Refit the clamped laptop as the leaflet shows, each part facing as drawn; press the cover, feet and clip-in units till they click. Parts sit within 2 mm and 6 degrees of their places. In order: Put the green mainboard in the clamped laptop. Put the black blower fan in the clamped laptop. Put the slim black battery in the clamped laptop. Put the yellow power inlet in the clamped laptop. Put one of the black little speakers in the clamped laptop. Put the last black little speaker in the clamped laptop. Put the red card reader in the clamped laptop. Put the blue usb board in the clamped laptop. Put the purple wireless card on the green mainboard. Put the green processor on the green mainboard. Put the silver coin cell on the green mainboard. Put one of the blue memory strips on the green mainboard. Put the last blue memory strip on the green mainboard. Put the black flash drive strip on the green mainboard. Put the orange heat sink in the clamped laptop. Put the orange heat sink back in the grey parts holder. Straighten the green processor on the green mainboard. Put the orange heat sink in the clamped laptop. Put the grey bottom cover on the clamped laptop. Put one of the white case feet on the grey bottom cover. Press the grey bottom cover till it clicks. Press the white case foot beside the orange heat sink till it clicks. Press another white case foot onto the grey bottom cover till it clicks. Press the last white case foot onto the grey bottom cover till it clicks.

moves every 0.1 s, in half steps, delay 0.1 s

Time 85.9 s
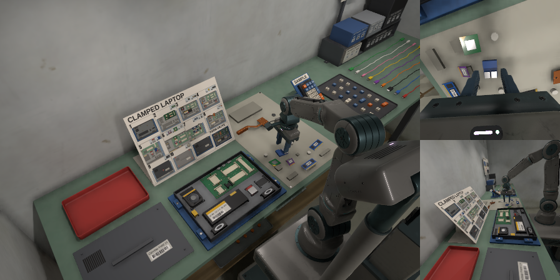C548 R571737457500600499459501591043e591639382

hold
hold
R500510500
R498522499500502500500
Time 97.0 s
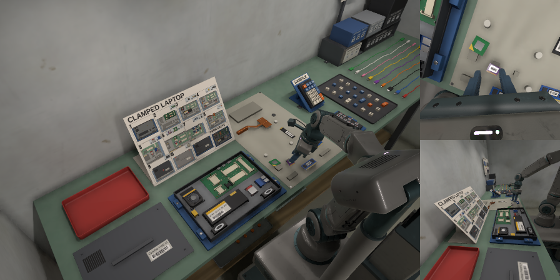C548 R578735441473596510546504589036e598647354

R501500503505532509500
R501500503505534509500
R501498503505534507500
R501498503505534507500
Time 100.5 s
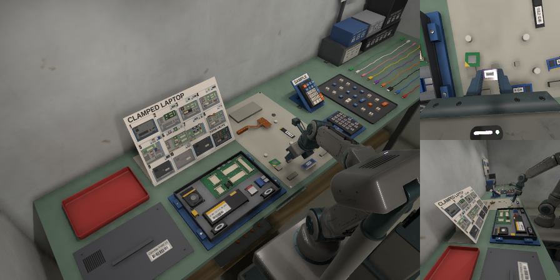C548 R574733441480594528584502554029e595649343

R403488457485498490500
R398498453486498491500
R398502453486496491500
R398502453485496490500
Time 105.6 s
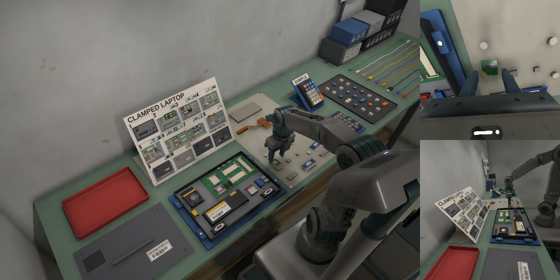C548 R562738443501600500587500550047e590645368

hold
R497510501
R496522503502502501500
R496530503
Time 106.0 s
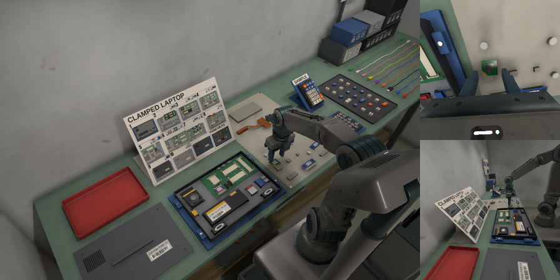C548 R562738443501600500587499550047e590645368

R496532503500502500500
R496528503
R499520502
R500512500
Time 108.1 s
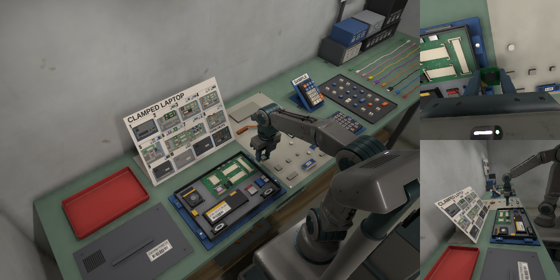C548 R544731437501600501585498552036e589645367

R399500460499494502500
R399500462499494502500
R399500460499496502500
R399500460500496500500
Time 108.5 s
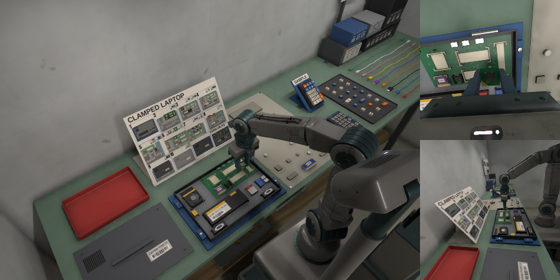C548 R523731429501600501583499556036e587645376

R405506463500494500500e469514574
R412514466499494502500
R436524476
R465530485
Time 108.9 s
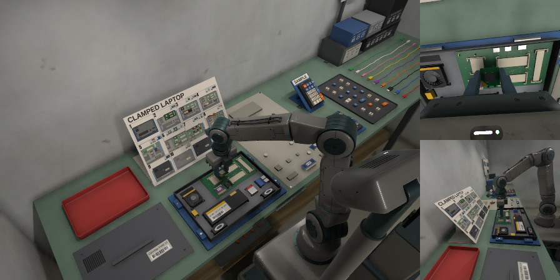C548 R503732421501600501581498559036e580648391

R488526497
R498512499
hold
hold
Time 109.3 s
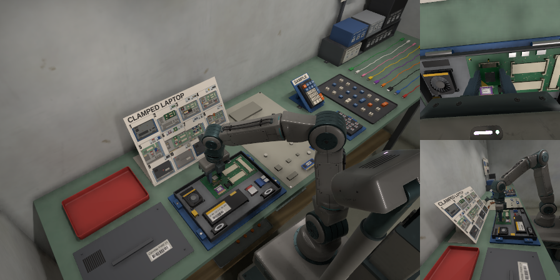C548 R498737419500600501581499559036e577650395

hold
R499502502507498504500
R498504504515498510500
R499504502521498512500
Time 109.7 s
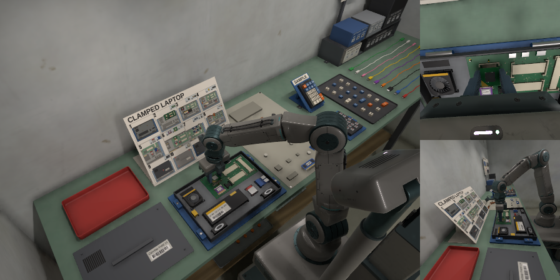C548 R498737420499600504580499560036e577649394

R499502502520498514500
R498502504518498513500
R498502504517498511500
R499500502512498508500
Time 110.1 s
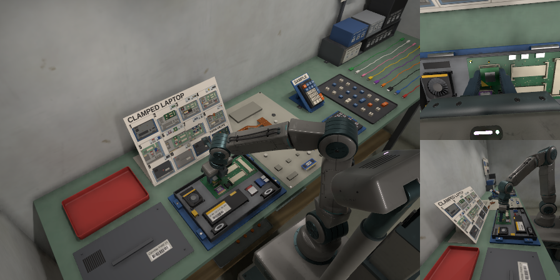C548 R498738420489598518580498560036e581647386

hold
R500500500500500500500
hold
hold
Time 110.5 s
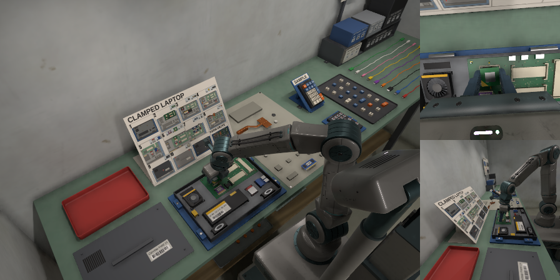C548 R497738420487597521579498561036e582646383

hold
R502502501
R502506501500502500500
R500508500
R500508500
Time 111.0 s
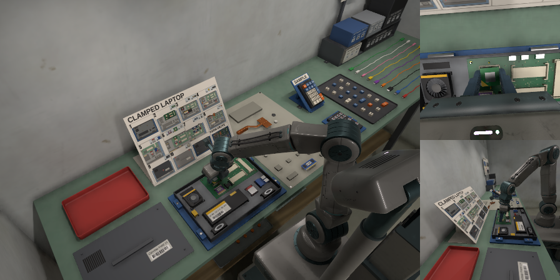C548 R498739420487597521580498560036e582646383

R500506500
R500506500
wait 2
R500502500
R500496500
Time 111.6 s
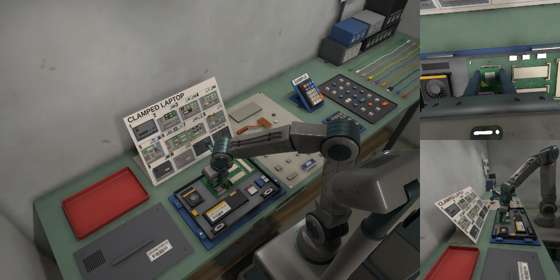C548 R497740420486597521580498560036e581647384

R500492500
R500488500
hold
hold
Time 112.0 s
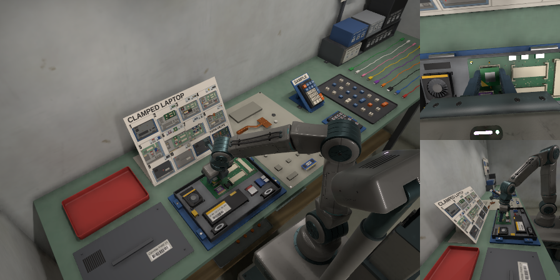C548 R497738420487597521580498560036e582646383

hold
R502504501
R502508501
R500510500
R500508500
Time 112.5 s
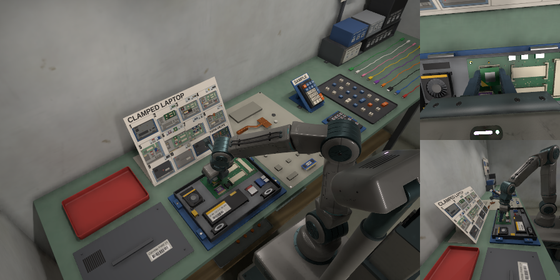C548 R498739420487597521580498560036e582646383

R500506500
R500506500
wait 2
R500502500
R500496500
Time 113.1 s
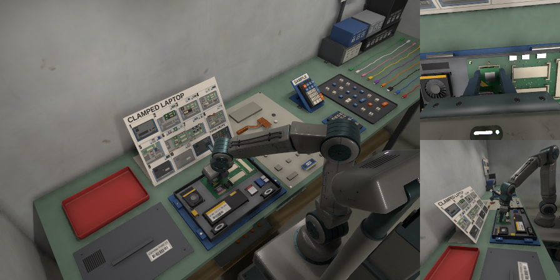C548 R498740420487597521580498560036e581647383

R500492500
R500488500
hold
hold
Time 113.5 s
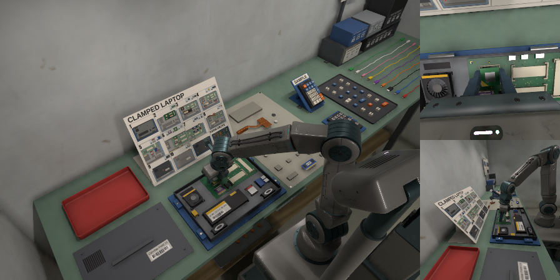C548 R497738420487597521580498560036e582646383

hold
R500504500
R500508500
R500510500
R500508500
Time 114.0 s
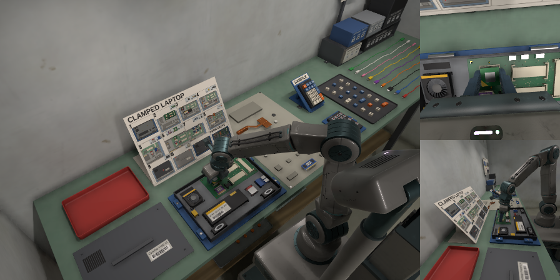C548 R497739420487597521580498560036e582646383

R500506500
R500506500
hold
R500506500498500499500
hold
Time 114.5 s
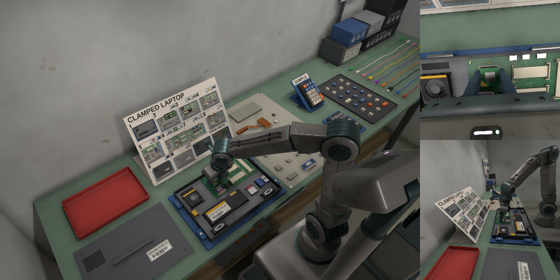C548 R498739420487597521580498560036e581646383

hold
R500502500
R502496501
R502492501
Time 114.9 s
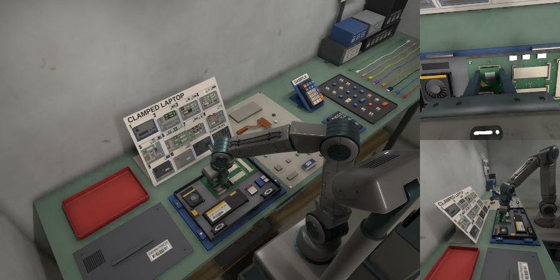C548 R498740420487597520580498560036e581647384

R500488500
hold
hold
hold
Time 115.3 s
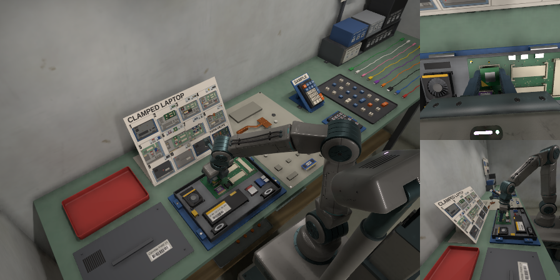C548 R498738420487597521580498560036e582646383

R500502500
R500506500
R500510500
R500508500
R500504500
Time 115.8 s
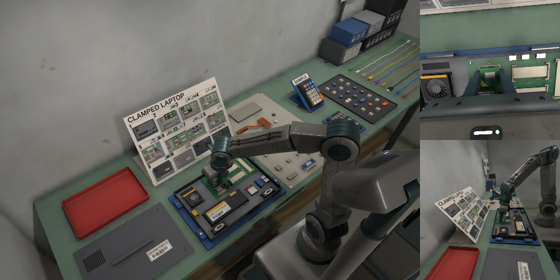C548 R498739420487597521580498560036e581647383

hold
hold
R500500500502500501510
R500500500502500501506
hold
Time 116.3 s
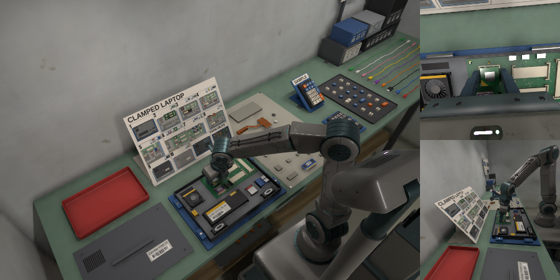C548 R498739420487597521580498560046e581647383

hold
R499490502
R501472503
R511458514498502499500
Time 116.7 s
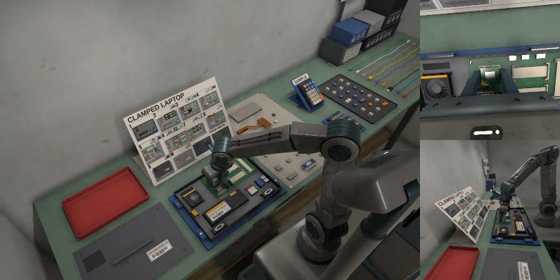C548 R497738420487597521580498560042e582646383

R530452535496506498500
R546462560496508498500
R559478575495512497500
R565492585495514496487
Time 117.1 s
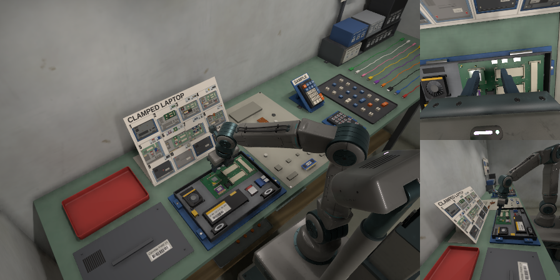C548 R504729429488597520582498557042e585646379

R568498589495514496500
R569500587495514497500
R569502587495514497500
R569502587495512497500
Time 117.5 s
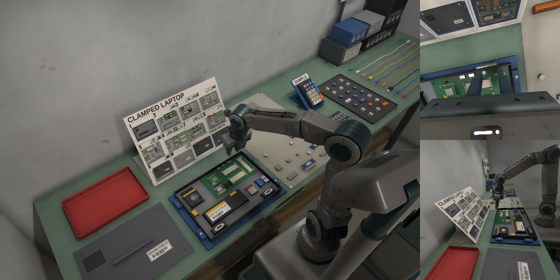C548 R519729448492598516588499548029e586646382

R568500589495512497500
R568500589495514497500
R569500587495514496500e513510555
R569500587495514497500
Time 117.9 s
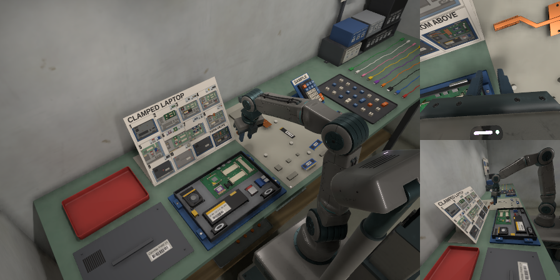C548 R533729466496599512592499539029e587647391

R568500589495514497500
R567502586495514497500
R567500586495514497500
R569500587494514499500
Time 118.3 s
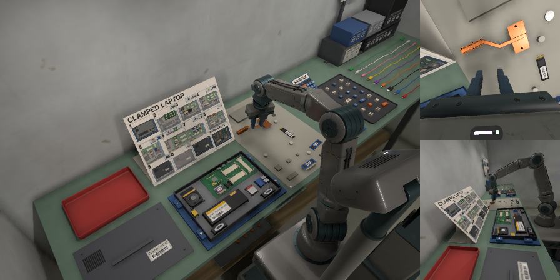C548 R548729485499600508596499530029e590651404

R569502587494514499500
R567502586496514498500
R565502585496514498500
R564510582494514499500e520548574
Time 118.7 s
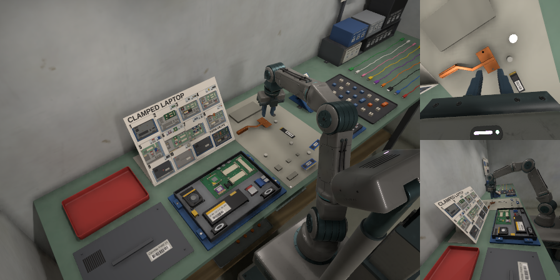C548 R562729503500600504598499520029e593657418

R563524577494512499500e520552572
R547534559496510500500
R524538532
R509530513
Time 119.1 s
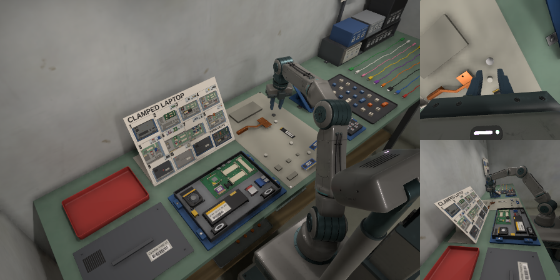C548 R573734517500600499599500512029e596667433

hold
R500502500
hold
hold
R495510502
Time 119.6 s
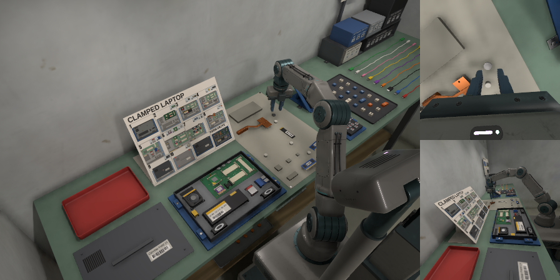C548 R574737518500600500599500512029e597669434

R492522503
R492532503
R496532503
R497528501
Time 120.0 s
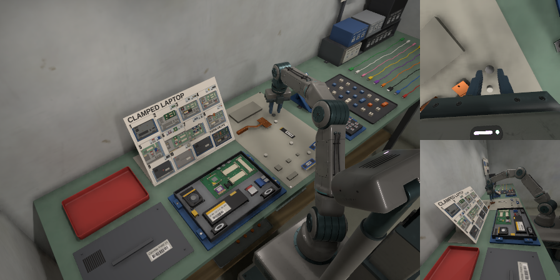C548 R572742519500600500599500512029e596670436

R500522500
R500512500
R500506500
hold
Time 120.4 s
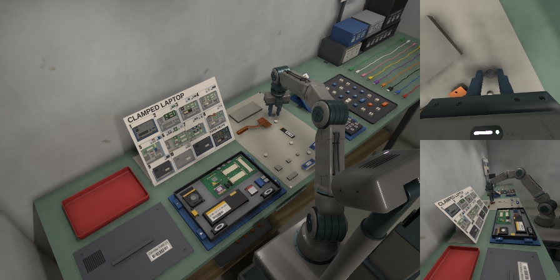C548 R572746519500600500599500512029e596671437

hold
R500500500501500498471
hold
hold
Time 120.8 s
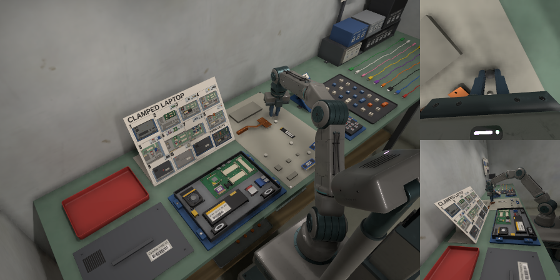C548 R572746519501600500599499512018e596671436

hold
R500498500
R500484500
R499464497500502500500
R495444488500506500500
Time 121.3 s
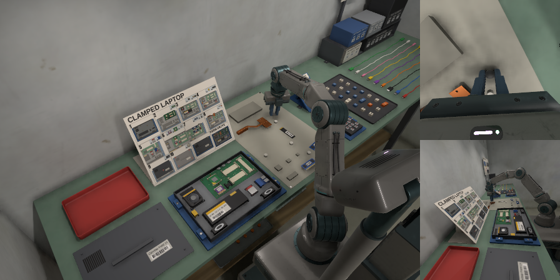C548 R572744519501600500599499512018e596670436

R487434476500508500500
R470444448500512500500
R454464422499516502500
R445484407499518502500
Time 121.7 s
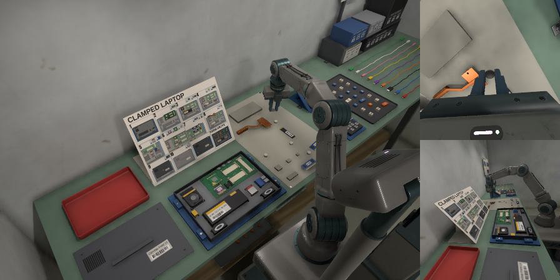C548 R568732511501600501600499504018e594665430

R444494404500518500500
R443498403498518499500
R443500403498518499500
R443500403499518502500
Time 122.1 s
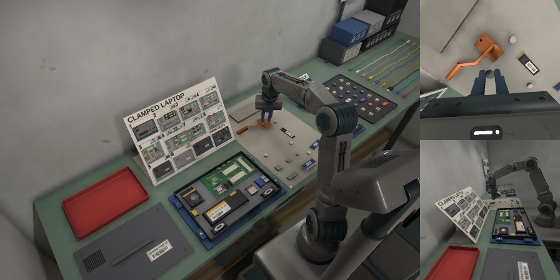C548 R556731491501600501600499490018e590655414

R444498401499518502500
R444498401500518500500
R444500404498516499500
R443500403498516499500
